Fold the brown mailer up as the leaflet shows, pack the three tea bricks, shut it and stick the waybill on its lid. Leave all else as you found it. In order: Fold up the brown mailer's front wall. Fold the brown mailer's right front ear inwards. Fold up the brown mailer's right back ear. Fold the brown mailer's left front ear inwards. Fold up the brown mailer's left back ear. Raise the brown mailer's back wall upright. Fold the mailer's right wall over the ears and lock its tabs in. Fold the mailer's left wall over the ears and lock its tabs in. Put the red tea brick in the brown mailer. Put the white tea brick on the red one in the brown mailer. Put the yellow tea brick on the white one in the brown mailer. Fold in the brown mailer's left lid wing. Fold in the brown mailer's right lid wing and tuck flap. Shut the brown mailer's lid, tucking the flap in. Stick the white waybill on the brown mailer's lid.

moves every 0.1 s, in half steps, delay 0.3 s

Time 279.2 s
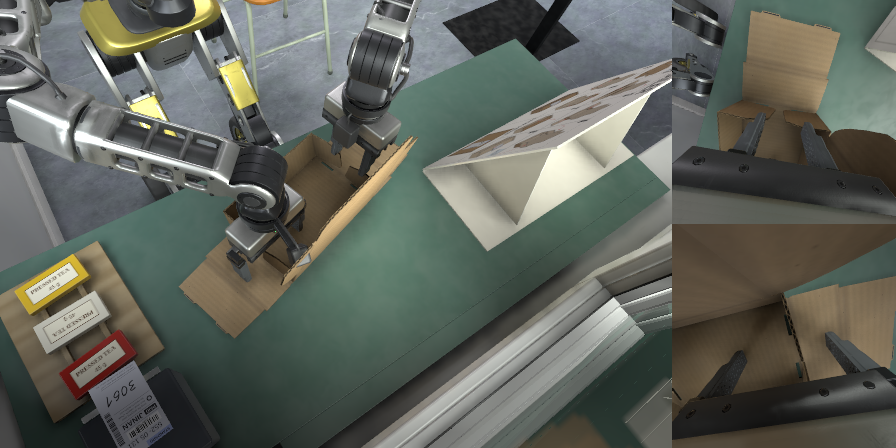C564 R487666314504600496437500422110e414602331 L517653352498600496576499435051e534599424

L504536501497496492500
L503536501500498494500
L503536503501498497500
L501536504504498501497
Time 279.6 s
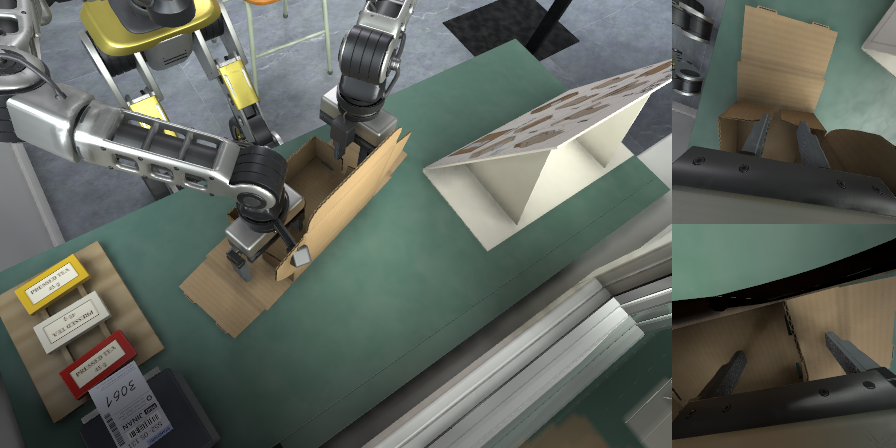C564 R487666314504600496437500422110e414602331 L517654352505599490577490437038e535599426

hold
hold
L503532501505500502505
hold
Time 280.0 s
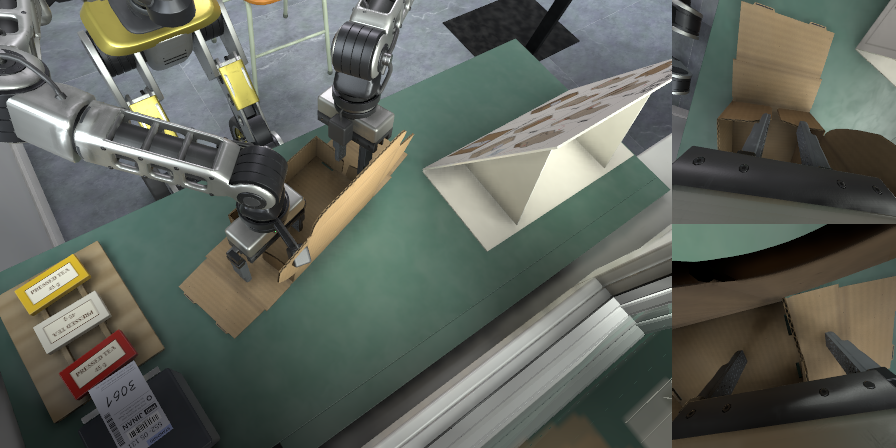C564 R487666314504600496437500422110e414602331 L518654352509599486577484438038e536598427

hold
R499488498
R499446498501502502497
R501410496499502498500
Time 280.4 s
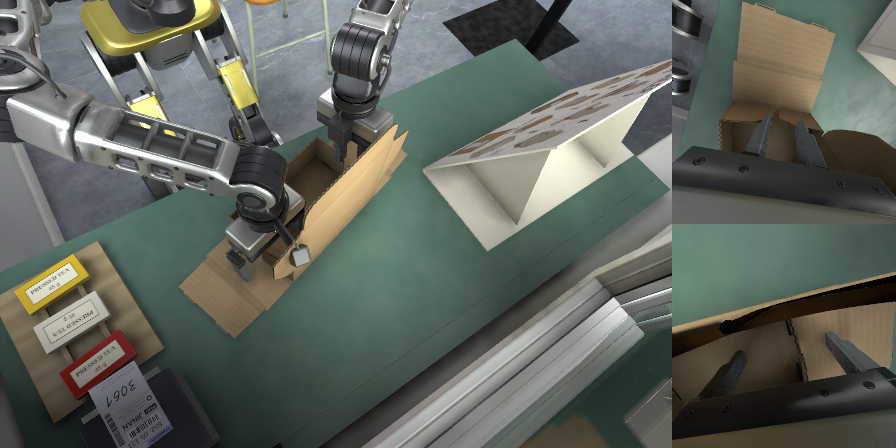C564 R487666314505600496437500422110e414602331 L518654352509599487577484438033e536598427

R494408489496500495474
R482438468489500487500e456462495
R470468447484500478475
R467490438480498475500
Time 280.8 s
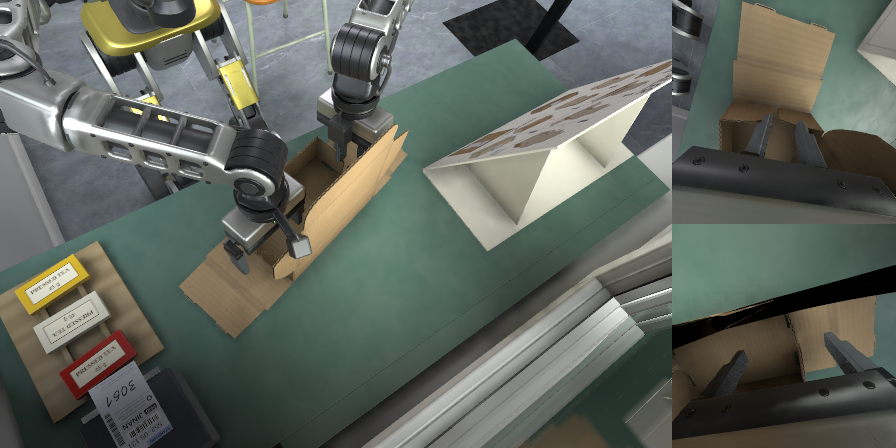C564 R486656314504600496436500423107e414598332 L518654352509599487577485438033e536598427

R466498436478498474476
R464502436478500474500
R464504436480500473483
R465512440480498473500
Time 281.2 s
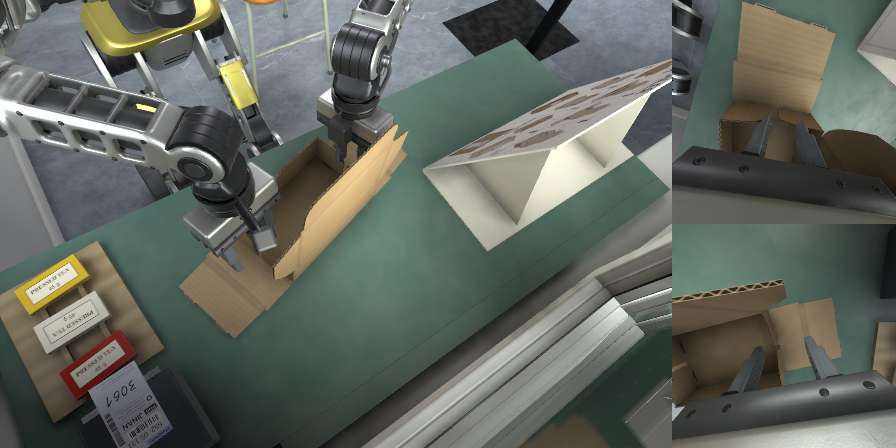C564 R480646305518597485437500422056e400592329 L518654352509599487577485438033e536598427

R466524442480500473493
R467536444480500473500
R468546448480500473495e435536502
R476566462485500478500e454536502
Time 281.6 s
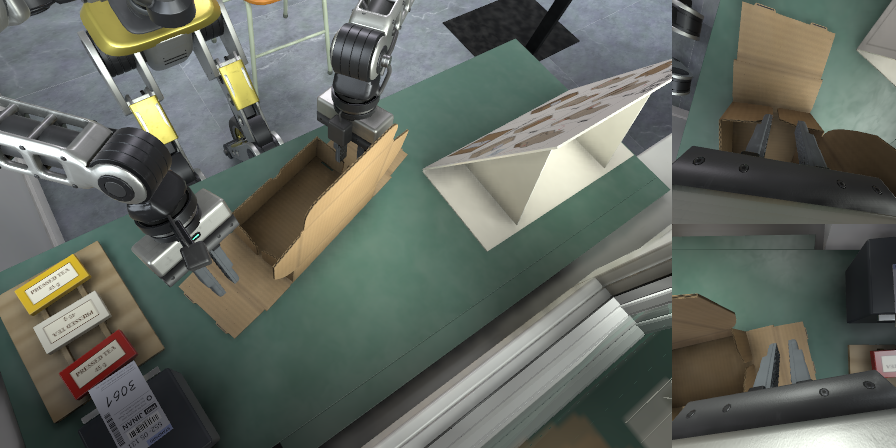C564 R472647292538588470438500422014e382596326 L518654352509599487577485438033e536598427

R487576477490500484500
R497560492
R503536501
R508518504
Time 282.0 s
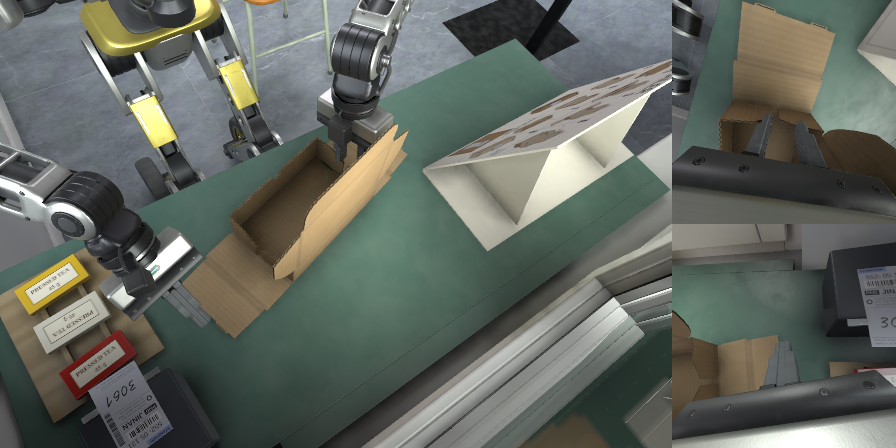C564 R466656281554574459438501422000e369604326 L518654352509599487577485438033e536598427

R508512505500500500500
R509508507
R510506509
R512506510
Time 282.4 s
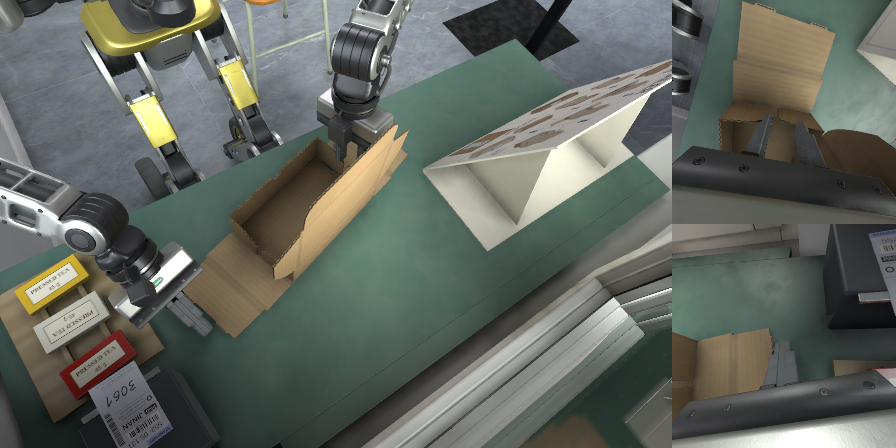C564 R465665281556571457438501422000e368608326 L518654352509599487577485438033e536598427

R512506510
R509504507504500499500
R509500507506498498500
R509496507509498495500
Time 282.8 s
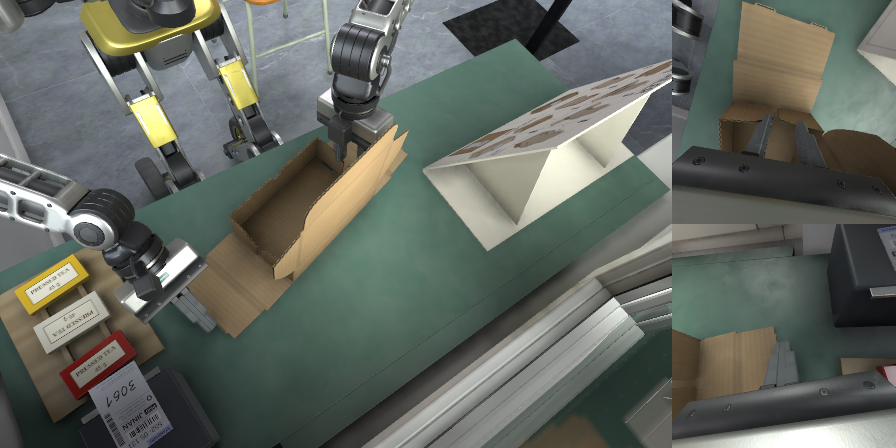C564 R467665283556570456437501422000e369608326 L518654352509599487577485438033e536598427

R509490507512498491500
R510486509512498491500
R512484509510498492500
R512484509508496493500
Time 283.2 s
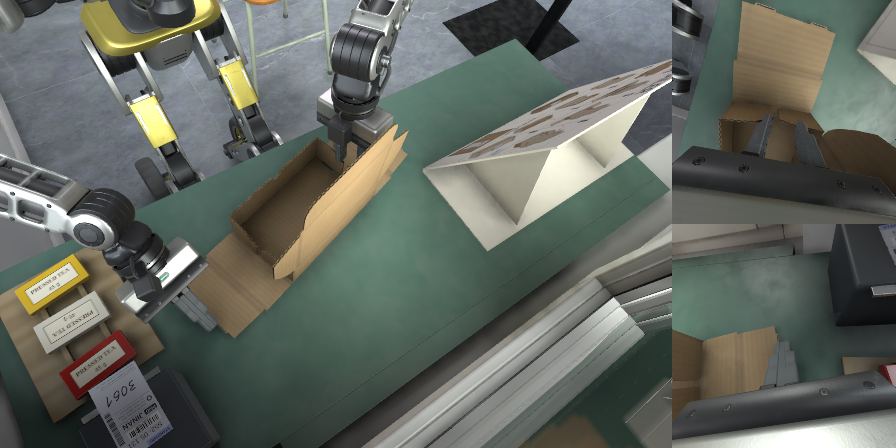C564 R467665283556571457437504423000e369608326 L518654352509599487577485438033e536598427

R512486509508496493500
R512492509
hold
hold
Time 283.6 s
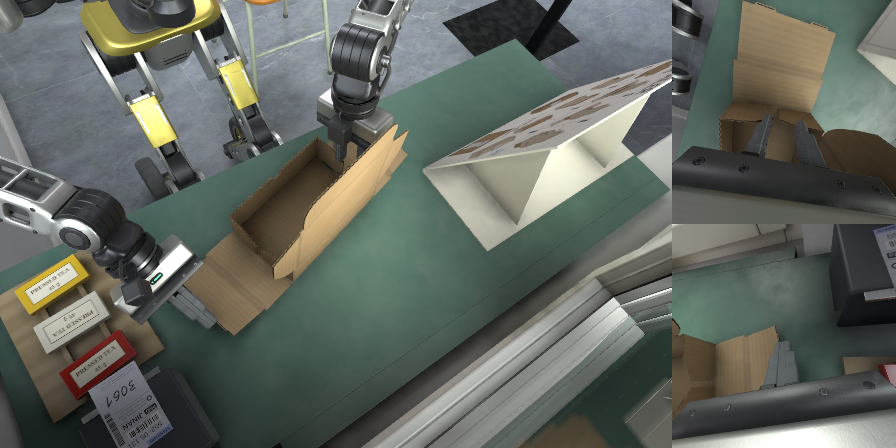C564 R467662283560570462437512423000e367608326 L518654352509599487577485438033e536598427

hold
R512494509505498496500
R515482512508498493500
R520474518510498492500
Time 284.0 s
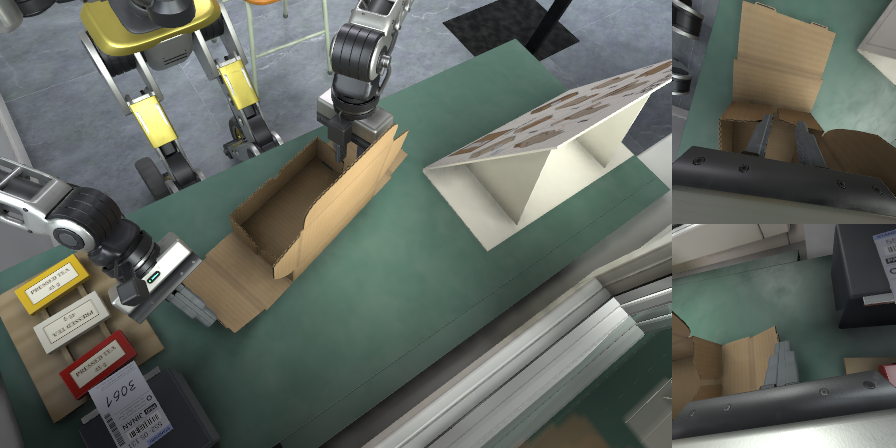C564 R467660284561570463438514423000e367608326 L518654352509599487577485439033e536598427

R524474525509498495500
R528480530507498495500
R531488531505498496500
R531504531504498499500
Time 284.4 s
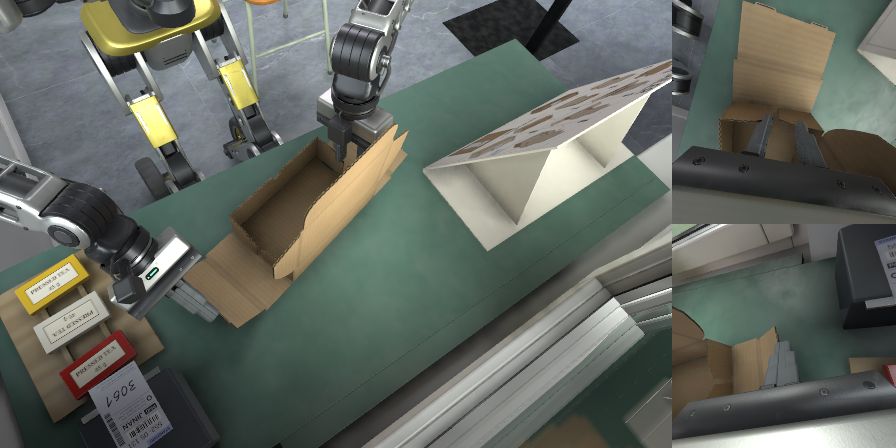C564 R469656285564569466438519424000e366607326 L518654352509599487577485439033e536598427

R527520528e522492496
R517542517501500504500e518502496
R510552503499500504500e513514495
R501548497497500503500e505518496
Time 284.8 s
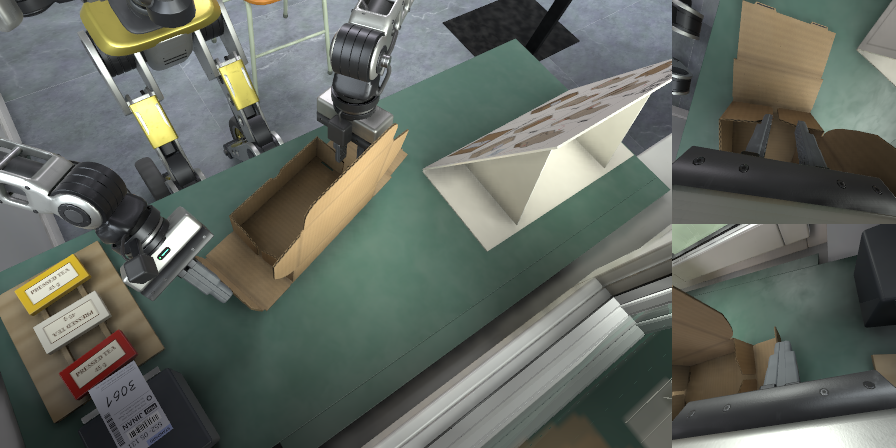C564 R474652292566568468439523424000e368605326 L518654352509599487577485439033e536598427

R495546493e501516497
R499532496e504508499
R501516497
hold
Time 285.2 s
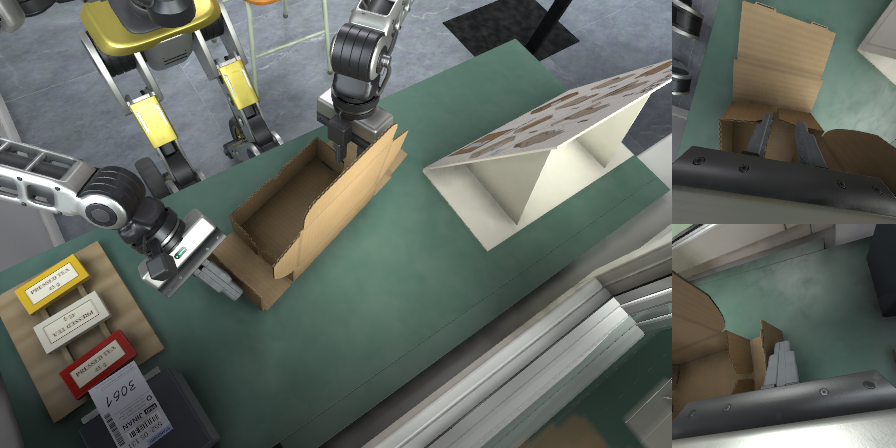C564 R476660293565569467439521424000e371607325 L518654352509599487577485439033e536598427

hold
hold
hold
R505506502
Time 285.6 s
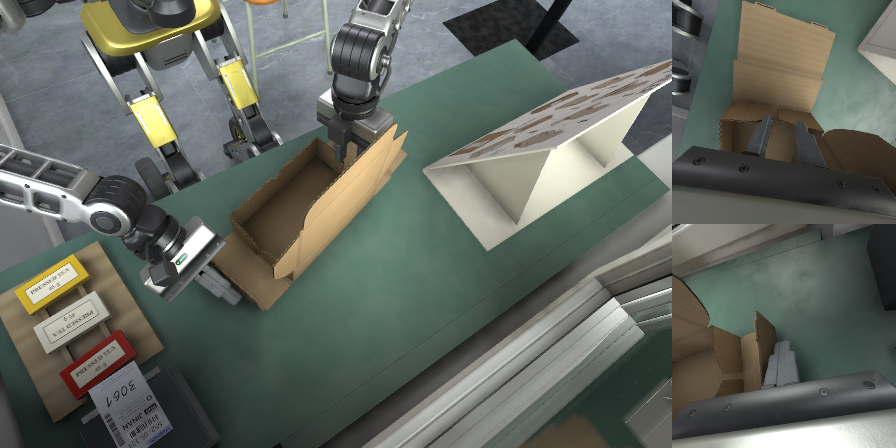C564 R475664293565569467439521424000e371608325 L518654352509599487577485438033e536598427

R507506506
R507500508
R507490508
R510478511504500499500
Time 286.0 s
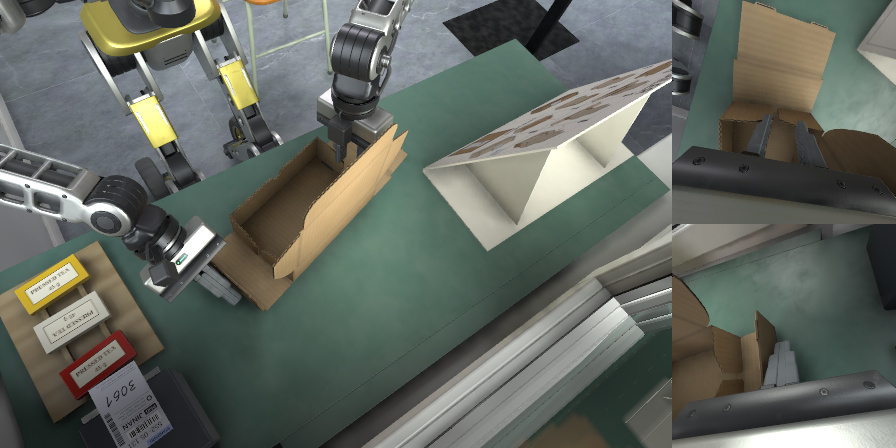C564 R475664293565569467439521424000e371608325 L518654352509599487577485438033e536598427

R514472514510498492510
R514474516515498488507
R517476517518498485516
R517480517519498487500
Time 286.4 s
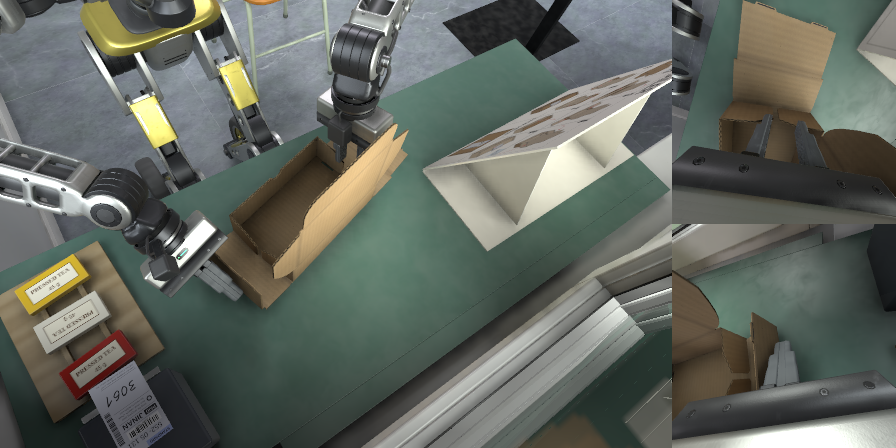C564 R476660294565569467438523425000e371607325 L518654352509599487577485438033e536598427

R518486519517498488520
R518492519512498491500
R520498520508498497512
R525500527
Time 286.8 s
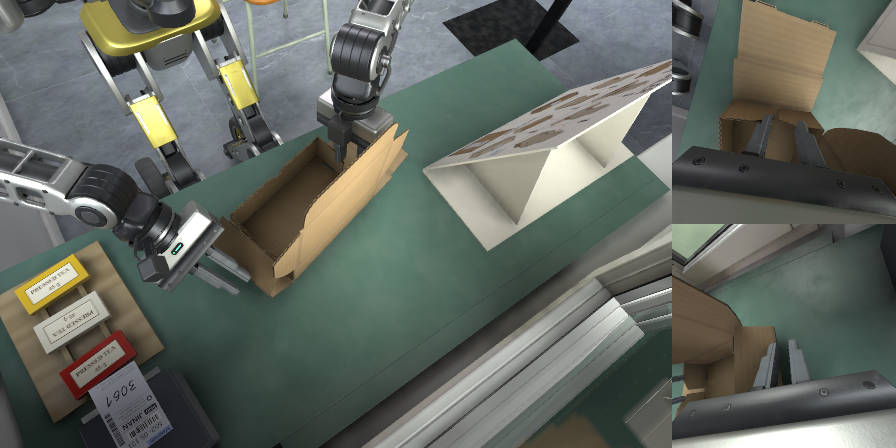C564 R478654297572565475441537428028e369607326 L518654352509599487577485438033e536598427

R529500534
R532504535494500507500
R531508533488500513497
R531514538483498517500
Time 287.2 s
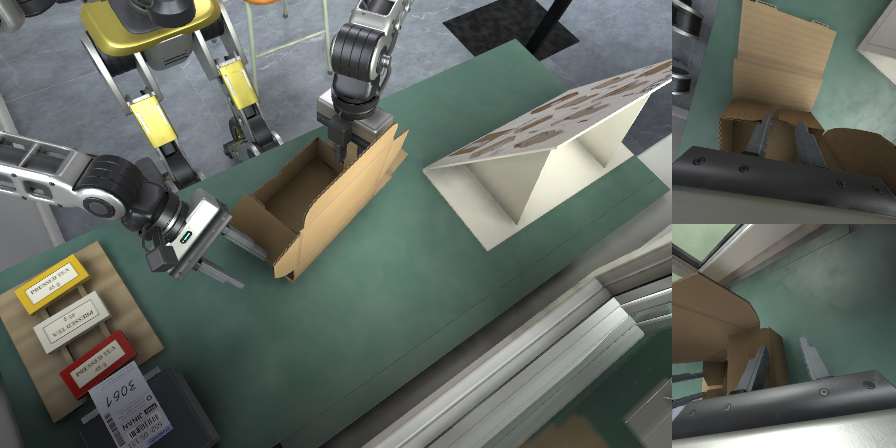C564 R482652302574564479443542429044e370607326 L518654352509599487577485438033e536598427

R524528530479498523496e551478499
R514526514478500521500
R508524505481500518500
R504530501483500517500
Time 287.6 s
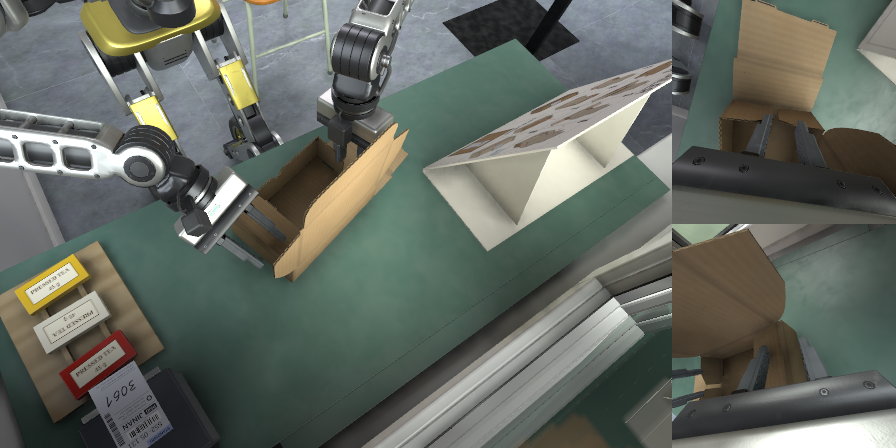C564 R488652310569567472441530425038e378604325 L518654352509599487577485438033e536598427

R502536499483502517500
R501538497483502517500
R501536497486500514494
R497524492492500507500
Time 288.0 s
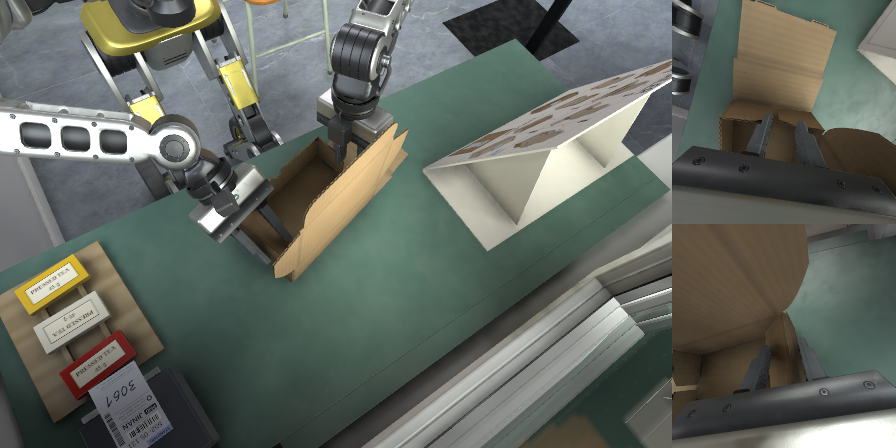C564 R489657311561570462438511422038e386602325 L518654352509599487577485438033e536598427

R494512489497500503485
R490510484
R491508486500500500490
R490508484500502500490
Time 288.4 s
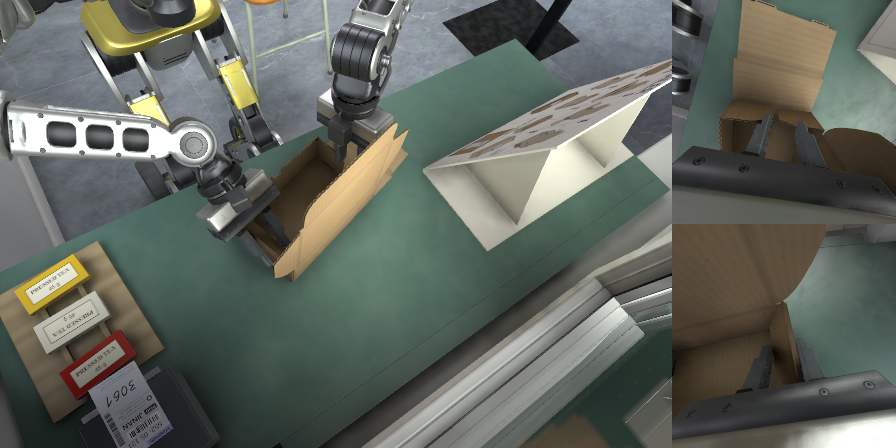C564 R489661311555571455437500422026e391602325 L518654352509599487577485438033e536598427

R493506488500502500491
R494506489500502500492
R495506491500500500493
R495506491498500501493
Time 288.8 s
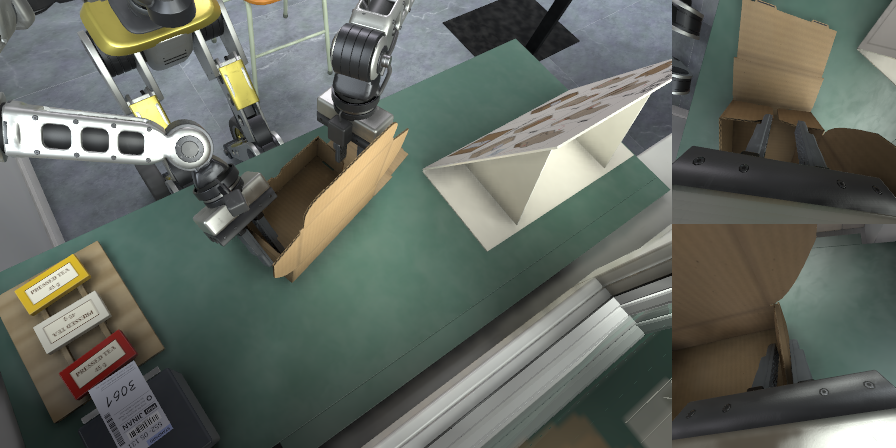C564 R488662310555571456438500422015e390602325 L518654352509599487577485438033e536598427

R495506493498502501494
R495506493500502500494
R497506492501502502494
hold
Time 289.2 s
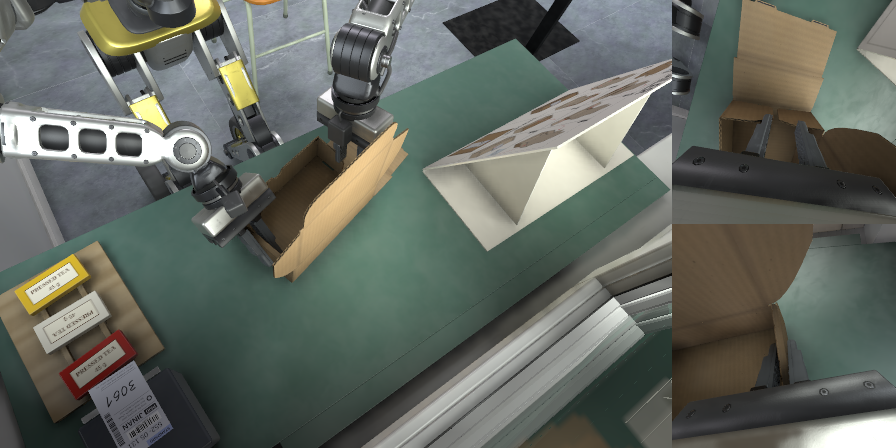C564 R488662309556571456438500422011e389602325 L518654352509599487577485438033e536598427

hold
hold
hold
R498504494
